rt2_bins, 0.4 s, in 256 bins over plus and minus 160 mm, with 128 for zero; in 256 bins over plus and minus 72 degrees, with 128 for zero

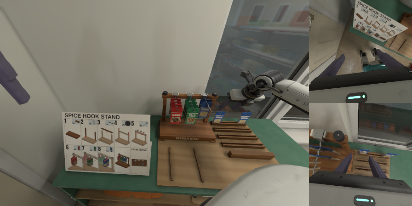R 366 -657 990, 41 -26 -88, -54 -84 0, 67. L 414 151 1279, 0 0 -100, 0 -100 0, 128. Base. Head -30 36. Camera 146 -44 1385, 70 -41 -59, -50 -87 0

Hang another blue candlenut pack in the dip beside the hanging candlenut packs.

0 138 104 86 128 128 128 122 128 128 128 128 128 128 0 128 128 128 128 128
